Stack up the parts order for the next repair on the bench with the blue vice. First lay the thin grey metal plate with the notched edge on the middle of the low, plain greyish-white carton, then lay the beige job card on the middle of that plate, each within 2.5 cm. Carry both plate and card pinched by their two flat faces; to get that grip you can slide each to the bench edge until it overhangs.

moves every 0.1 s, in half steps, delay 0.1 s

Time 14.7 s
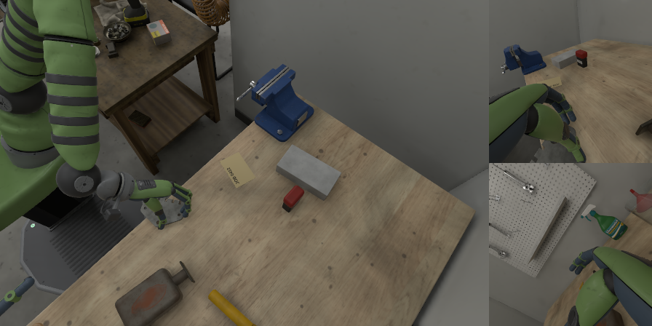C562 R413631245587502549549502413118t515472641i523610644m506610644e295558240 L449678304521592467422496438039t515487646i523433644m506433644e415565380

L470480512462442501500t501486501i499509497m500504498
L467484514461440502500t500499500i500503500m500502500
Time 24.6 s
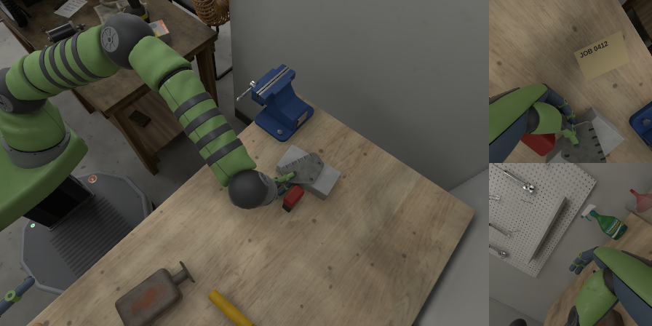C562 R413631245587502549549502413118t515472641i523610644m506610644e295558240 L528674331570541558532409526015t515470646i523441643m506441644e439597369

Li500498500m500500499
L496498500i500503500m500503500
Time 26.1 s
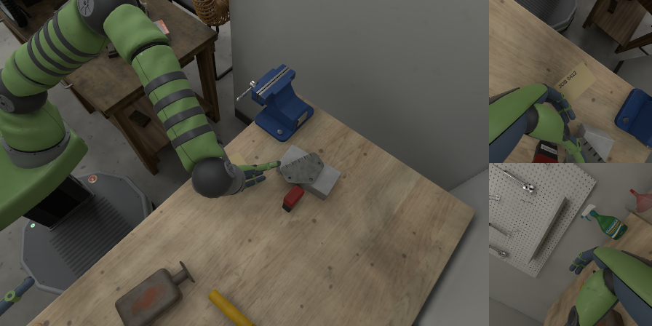C562 R413631245587502549549502413118t515472641i523610644m506610644e295558240 L511668333580546539552415494060t515496646i523422644m506422644e432584378

L483500515530554530500
L484500517530554530500
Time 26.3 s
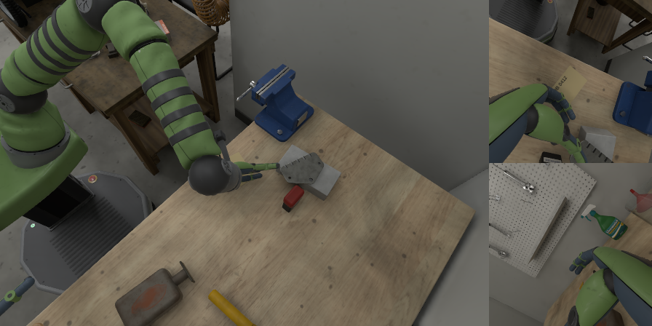C562 R413631245587502549549502413118t515472641i523610644m506610644e295558240 L510669334581550530557421477060t515496646i523422644m506422644e431583379

L485502514530554530500
L485502514530556530500
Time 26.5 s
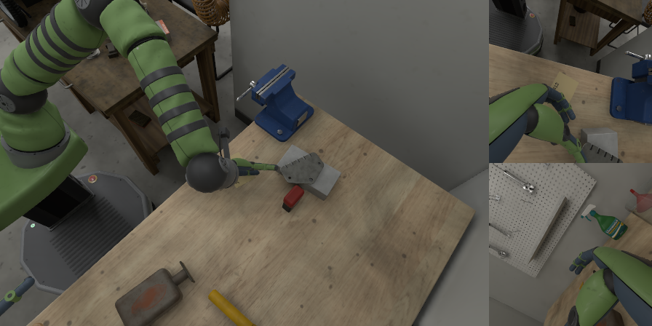C562 R413631245587502549549502413118t515472641i523610644m506610644e295558240 L509669335581555522559429461060t515497646i523422644m506422644e430582380

L486502513530556530500e498500514
L486502513530556530500
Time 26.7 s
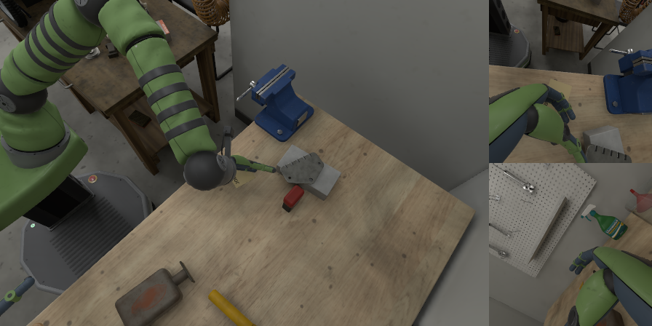C562 R413631245587502549549502413118t515472641i523610644m506610644e295558240 L507670335578560514557438446060t515497646i523422644m506422644e430581381

L488504512530554530500
L489504510530554530500
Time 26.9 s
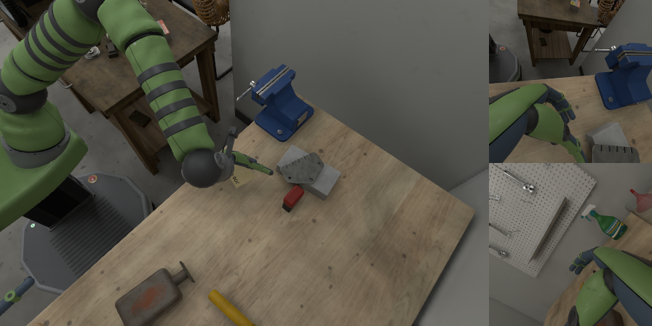C562 R413631245587502549549502413118t515472641i523610644m506610644e295558240 L506671336575566507552449432060t515497646i523422644m506422644e430581383

L490504512530554530500
L492504511530554530500
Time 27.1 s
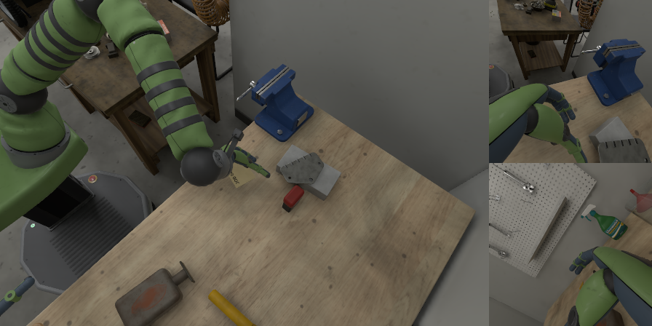C562 R413631245587502549549502413118t515472641i523610644m506610644e295558240 L505672337567574500541463417060t515497646i523422644m506422644e429581383

L492506511530556530500
L491506509530556530500
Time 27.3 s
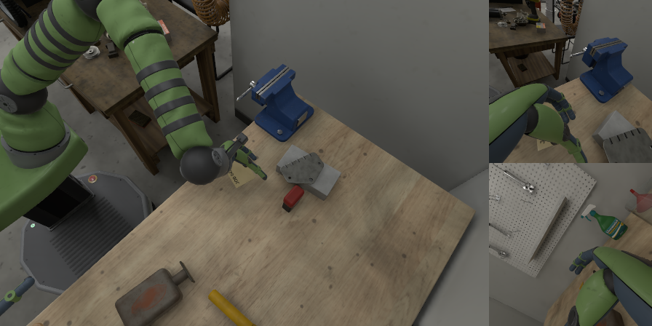C562 R413631245587502549549502413118t515472641i523610644m506610644e295558240 L504673338562578497533471410060t515497646i523422644m506422644e429581383

L491508509530556530500
L492508506530554530500
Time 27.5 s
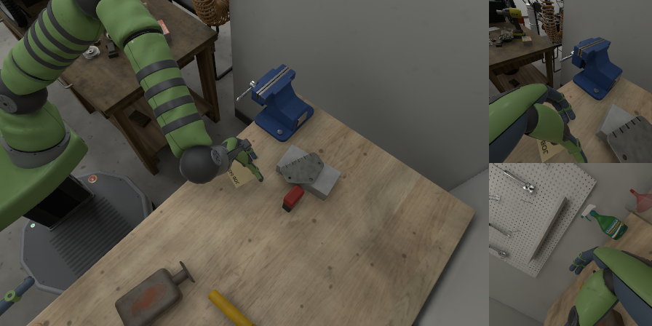C562 R413631245587502549549502413118t515472641i523610644m506610644e295558240 L503674338554584495520482404060t515497646i523422644m506422644e429580384

L494510505528552529500
L494518505523544524500e509510505
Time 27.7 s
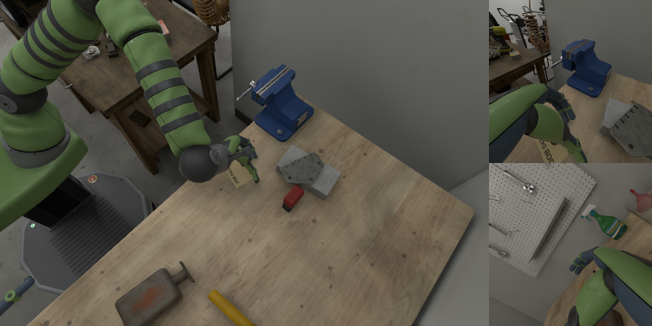C562 R413631245587502549549502413118t515472641i523610644m506610644e295558240 L502675339543590495501493400060t515497646i523422644m506422644e429580384

L494524505519536520500
L493526504512522512500
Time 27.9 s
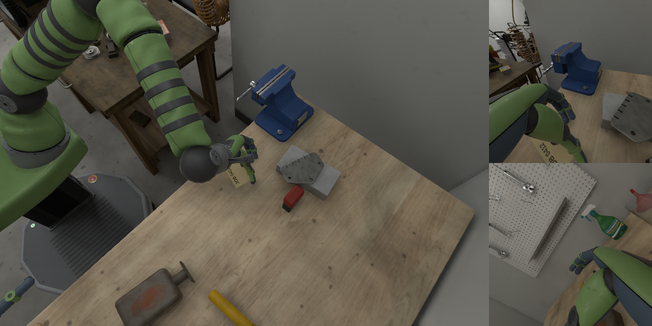C562 R413631245587502549549502413118t515472641i523610644m506610644e295558240 L502677339538592495492498400060t515497646i523422644m506422644e430581385

L494522501
hold
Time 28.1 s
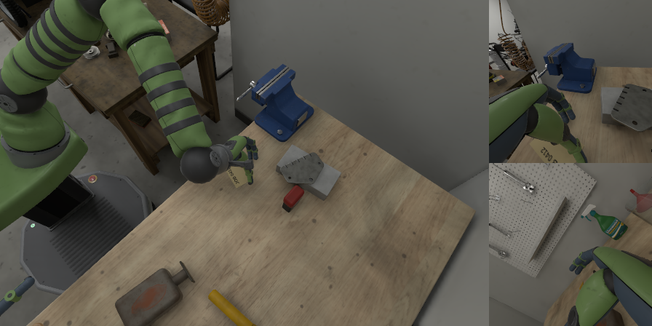C562 R413631245587502549549502413118t515472641i523610644m506610644e295558240 L501679340534594496486501401060t515497646i523422644m506422644e430582384

L496504502
hold
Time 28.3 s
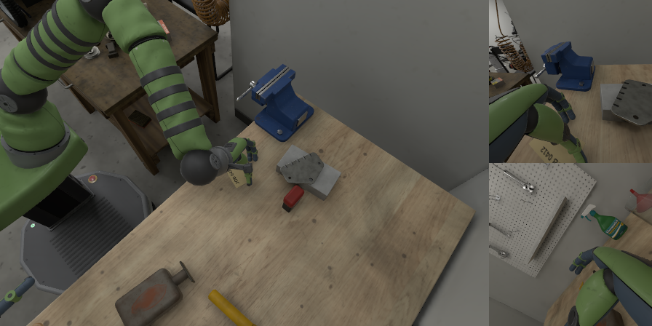C562 R413631245587502549549502413118t515472641i523610644m506610644e295558240 L501681340534594497485502401060t515497646i523422644m506422644e431583384

L498498501
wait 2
L497502499500502500500
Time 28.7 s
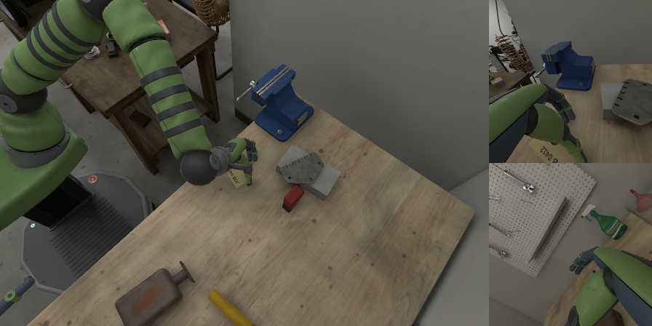C562 R413631245587502549549502413118t515472641i523610644m506610644e295558240 L501681340534594497485502401060t515497646i523422644m506422644e431583384

L497508499
L497514499
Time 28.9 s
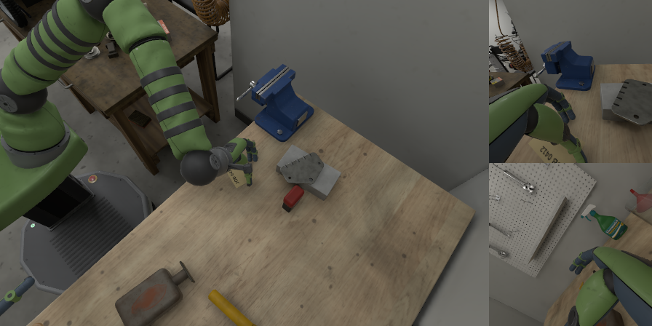C562 R413631245587502549549502413118t515472641i523610644m506610644e295558240 L501682339534594496484502401060t515497646i523422644m506422644e431583384

L496514502
L492508502
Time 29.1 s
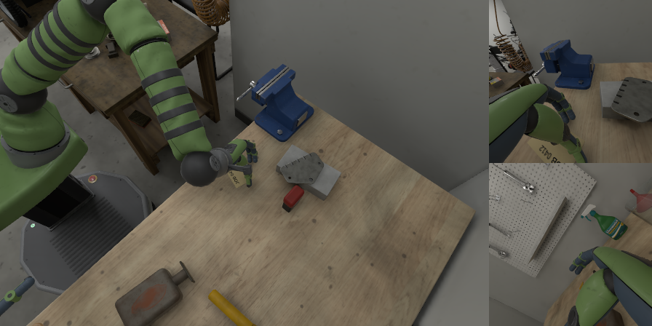C562 R413631245587502549549502413118t515472641i523610644m506610644e295558240 L501683339534594496484502401060t515497646i523422644m506422644e431584384

L486502503500498500500
L470502508500494500500
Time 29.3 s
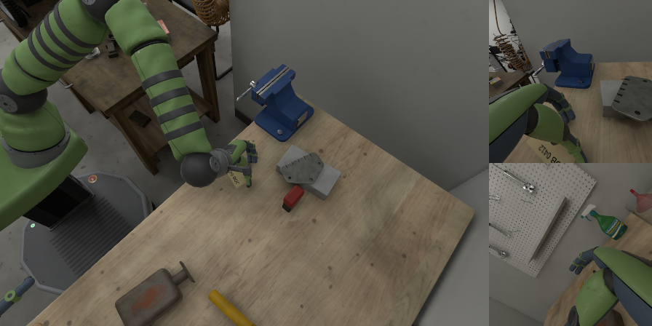C562 R413631245587502549549502413118t515472641i523610644m506610644e295558240 L500683340534594496484502401059t515497646i523422644m507422643e431583384

L457502512500490500500
L440500518499486503500m499499501
